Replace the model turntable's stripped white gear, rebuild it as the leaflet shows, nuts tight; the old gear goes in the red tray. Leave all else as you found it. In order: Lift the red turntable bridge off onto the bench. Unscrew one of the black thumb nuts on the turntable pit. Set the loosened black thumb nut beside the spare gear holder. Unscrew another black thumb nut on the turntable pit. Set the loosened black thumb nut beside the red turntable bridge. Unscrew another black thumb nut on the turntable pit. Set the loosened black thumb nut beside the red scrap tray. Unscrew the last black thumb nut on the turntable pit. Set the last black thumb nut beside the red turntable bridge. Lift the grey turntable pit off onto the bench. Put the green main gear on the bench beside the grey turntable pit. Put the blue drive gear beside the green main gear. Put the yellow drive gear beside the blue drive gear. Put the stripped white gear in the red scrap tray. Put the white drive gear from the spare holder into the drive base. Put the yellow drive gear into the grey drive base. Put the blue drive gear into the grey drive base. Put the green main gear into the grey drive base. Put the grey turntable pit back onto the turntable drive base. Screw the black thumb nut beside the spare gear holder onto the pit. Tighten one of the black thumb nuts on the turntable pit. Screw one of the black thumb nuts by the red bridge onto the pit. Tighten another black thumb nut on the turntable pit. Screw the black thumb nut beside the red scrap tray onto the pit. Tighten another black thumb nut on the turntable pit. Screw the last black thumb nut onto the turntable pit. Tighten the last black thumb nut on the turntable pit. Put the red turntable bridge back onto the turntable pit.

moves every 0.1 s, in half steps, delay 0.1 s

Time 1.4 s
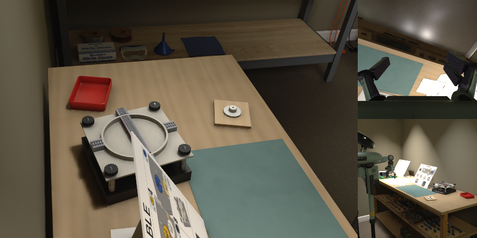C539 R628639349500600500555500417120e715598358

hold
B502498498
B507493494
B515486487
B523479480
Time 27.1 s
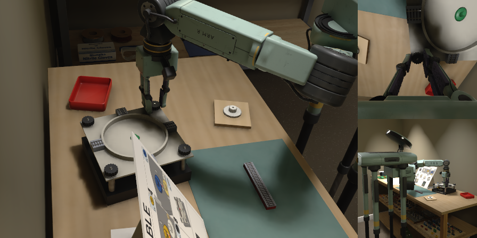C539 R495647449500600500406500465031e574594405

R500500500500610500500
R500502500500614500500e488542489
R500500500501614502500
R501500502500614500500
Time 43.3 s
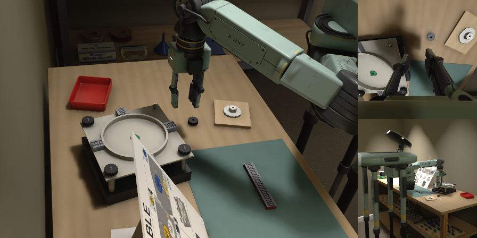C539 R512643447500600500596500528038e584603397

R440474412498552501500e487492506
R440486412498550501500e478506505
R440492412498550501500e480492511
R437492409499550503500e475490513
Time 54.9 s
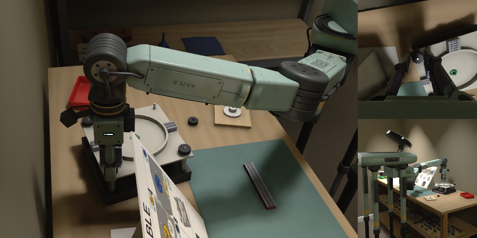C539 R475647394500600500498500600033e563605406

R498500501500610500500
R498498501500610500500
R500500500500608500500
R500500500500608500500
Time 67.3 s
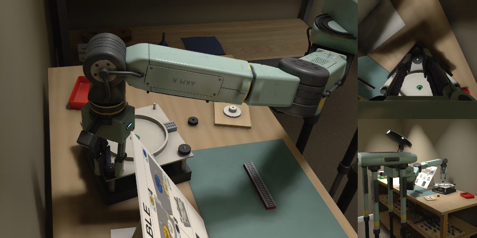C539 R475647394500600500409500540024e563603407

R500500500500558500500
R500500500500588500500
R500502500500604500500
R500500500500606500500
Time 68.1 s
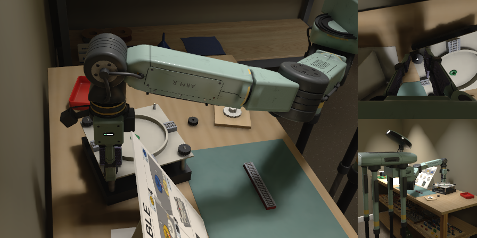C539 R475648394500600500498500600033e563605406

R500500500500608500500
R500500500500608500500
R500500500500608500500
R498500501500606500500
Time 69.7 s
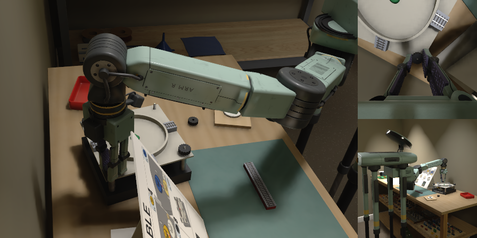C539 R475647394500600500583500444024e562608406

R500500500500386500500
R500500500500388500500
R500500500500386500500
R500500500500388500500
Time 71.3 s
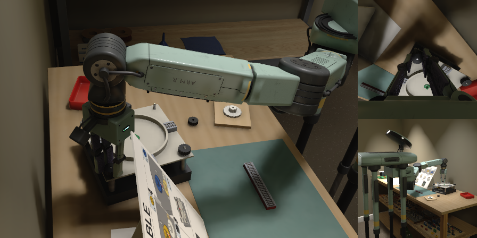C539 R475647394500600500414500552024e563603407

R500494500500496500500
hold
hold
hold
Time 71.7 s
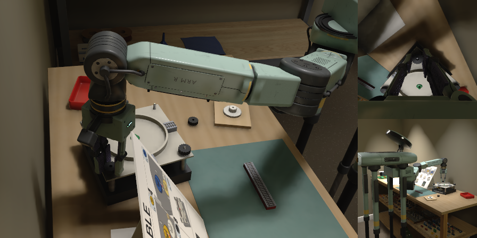C539 R475647394500600500408500540024e563602407

R500486500
R504472501
R518466503500508500500
R540470506500518500500
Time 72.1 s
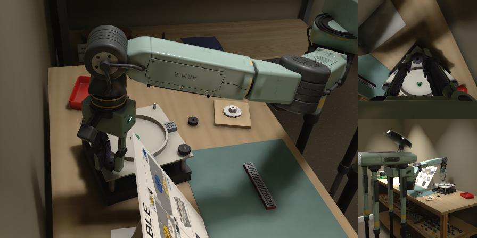C539 R476643394500600500409500541024e563601407

R569480511500532500500
R595490515502544499500
R608498515502550499500
R611500516501552497500
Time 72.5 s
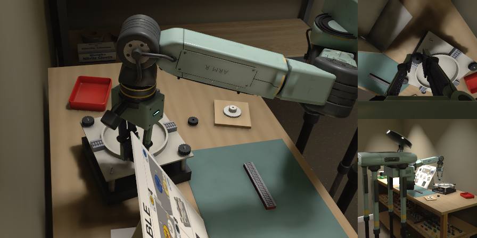C539 R491640396499600499422500562024e576598402

R607498518501550497500
R611500518501552497500
R613504518503554497500
R609512517503554497500
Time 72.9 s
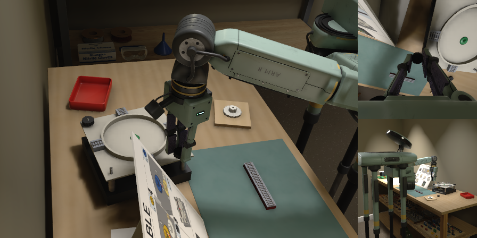C539 R513639400499600499448500586024e599598396

R602528517501556497500
R595546515501556497500e597522500
R582568513501556497500e585526504
R566582510501552497500
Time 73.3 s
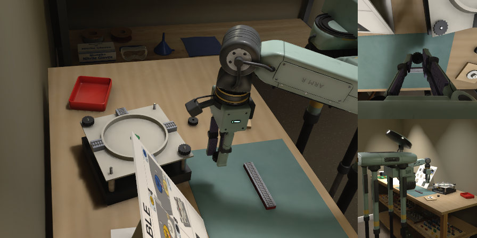C539 R533646403500600499485501599024e619603394

R545582508502544499500
R527572506502534499500
R514558504500524500500
R504546501500516500500
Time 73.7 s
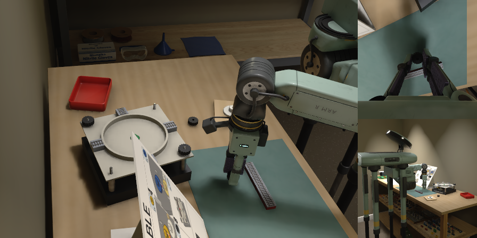C539 R542662405500600500514500599024e630613394

R500532500500508500500
R500520500
R500508500
hold
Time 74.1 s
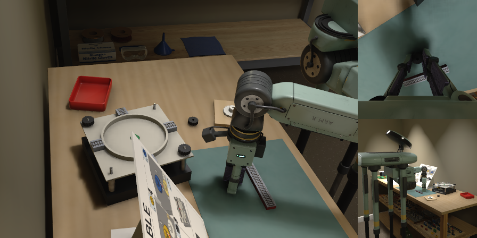C539 R542668405500600500520500598024e631617393

hold
R500502500500500500514
hold
hold
hold
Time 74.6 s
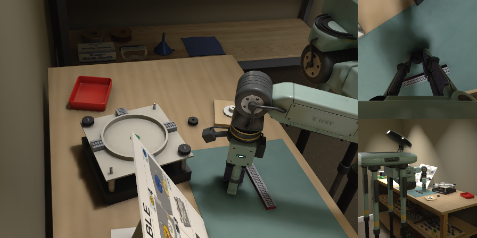C539 R542668405500600500519500598029e631617393

hold
hold
R498482501500504500500
R494450502500508500500
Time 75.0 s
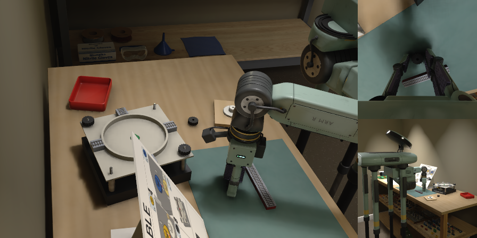C539 R542668405500600500519500598038e631617393

R485420505500522500500
R470408510500544500500e464436505
R452410514500564500500e445434505
R439420520500576500500
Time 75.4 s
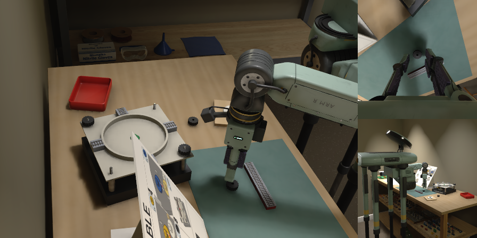C539 R539655406500600500535500594038e627609394

R428436524500580500500
R418456527500580500500e408480501
R407470530500580500500e403466511
R403482532500580500500e399476514
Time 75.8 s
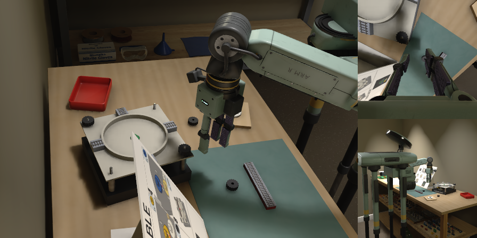C539 R525641410500600500579500561038e611602394

R399488531498580501500e393498514
R397492532499580503500
R395494534501580502500
R395494534501580502500
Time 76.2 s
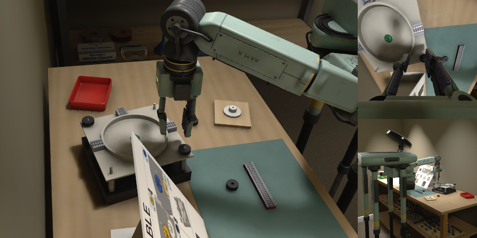C539 R504637417501600500600499509038e589600397

R395494534499580503500
R395494532499580503500
R395494532499580503500
R393494533499580503500
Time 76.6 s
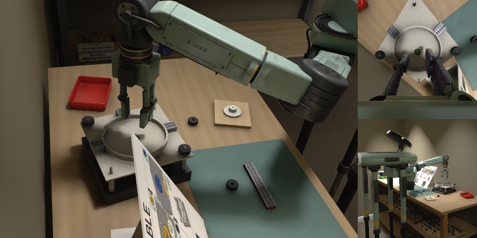C539 R483636424501600501589500454038e567602405

R401496532499578503500
R407496530499580503500
R429504521499572503500
R461516511499558503500
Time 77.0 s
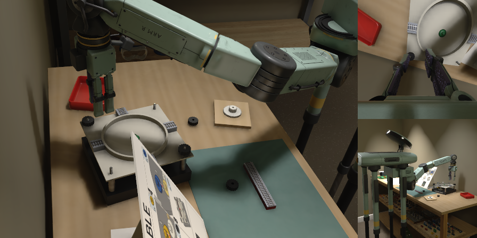C539 R462634430501600501549500413038e547602420

R485518501499540503500
hold
hold
hold
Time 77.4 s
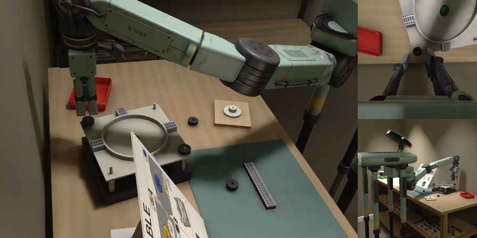C539 R457637432500600501521500402038e542604424

hold
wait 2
R501502497
hold
hold
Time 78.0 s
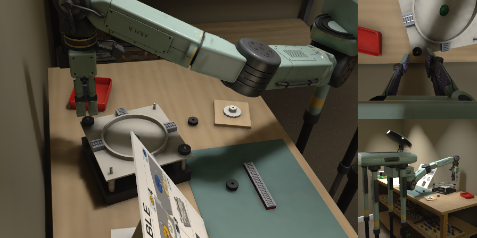C539 R457637431500600500522500402038e543604424

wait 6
R501520502
R501540502
R500546500
R500534500
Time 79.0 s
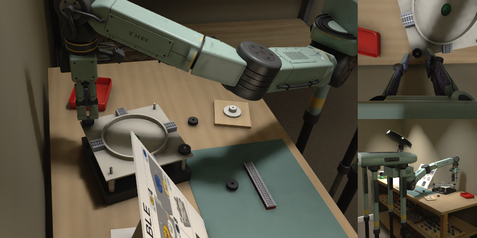C539 R457641432500600500522500402038e543606422

R501524502
R500520500
R500512500
hold
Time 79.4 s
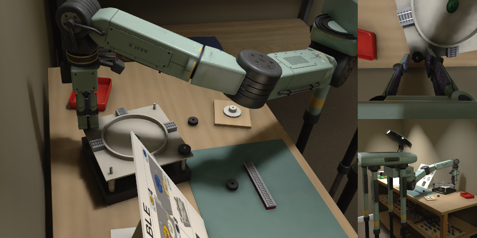C539 R457647432500600500522500402038e544609420

hold
R500500500500500500462
R500500500
hold
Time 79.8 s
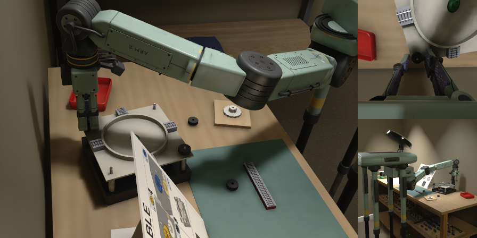C539 R457648432500600500522500402034e544609420

hold
hold
hold
hold
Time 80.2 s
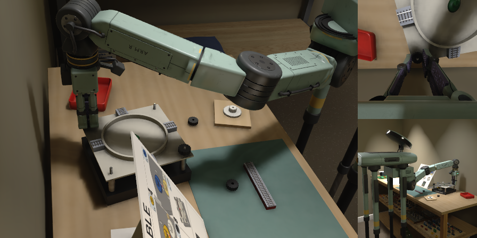C539 R457648432500600500522500402024e544609420

hold
R500500500500494500500
R500500500500454500500
R500500500500412500500
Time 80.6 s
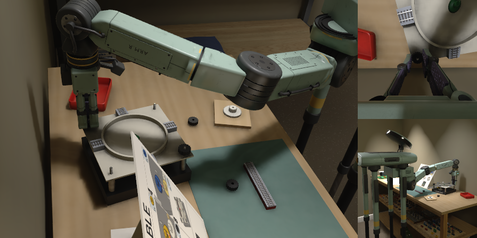C539 R457648432500600500525500403024e544609420

R499500498500386500500
R499500498500382500500
R499500498500382500500
R499500498500382500500
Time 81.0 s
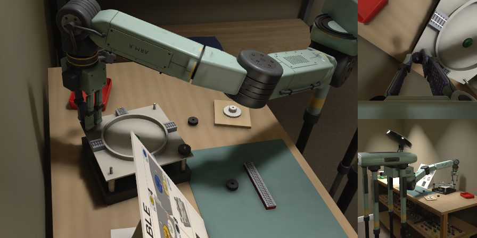C539 R457648432500600500586500449024e544608420

R499500498500382500500
R501500497499380498500
R501500497500382500500
R501500497500382500500
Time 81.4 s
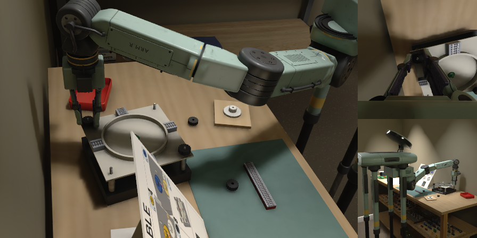C539 R457648432500600500596500529024e545607420

R501500497502382499500
R501500497502382499500
R502500499499382498500
R502500499499384498500
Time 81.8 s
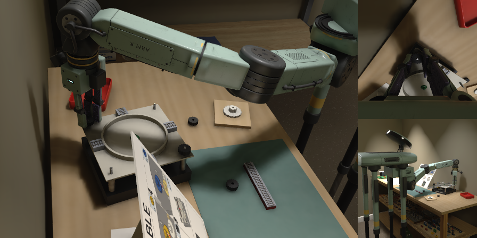C539 R457647432499600500542500591024e545605420

R502500499499384498500
R502500499500382500500
R502500499500380500500
R502500499502382499500
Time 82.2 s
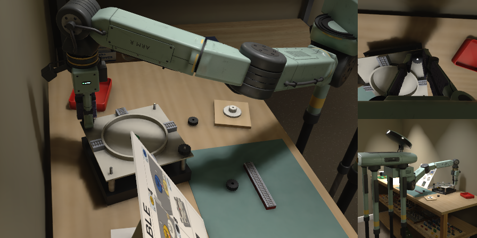C539 R457647432500600500462500592024e546604421

R502500499502382499500
R502500499502384499500
R502500499500384500500
R502500499500382500500
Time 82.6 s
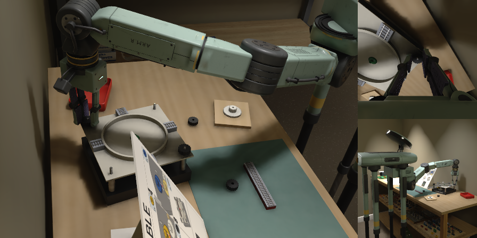C539 R457647432500600500406500535024e546602421

R500500500500380500500
R500500500500382500500e501496502
R500500500500382500500
R500500500500392500500
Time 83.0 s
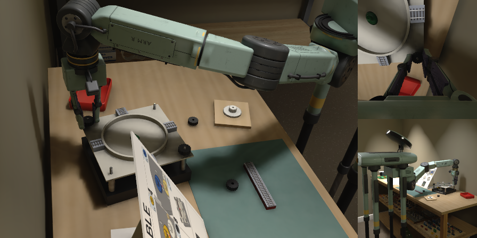C539 R457647432500600500412500453024e546600422

R502500499500430500500
R502500499500470500500
hold
hold
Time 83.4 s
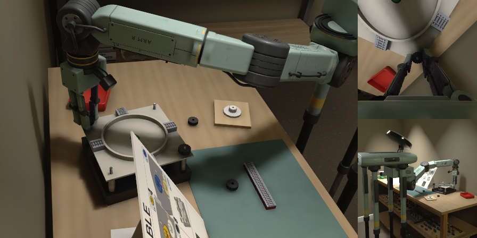C539 R457647432500600500438500421024e547598422

R500500500502512499510
R500500500502528499509
R500500500500560500500
R500500500498592501500
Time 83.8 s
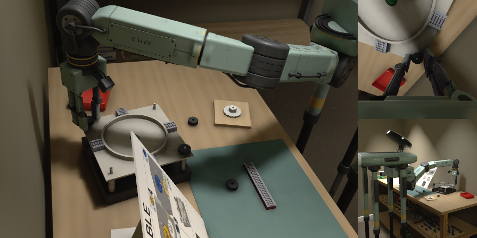C539 R457647432500600501429500429033e546599422

R500500500500610500500
R500502500500614500500
R500502500500614500500
R500500500500612500500
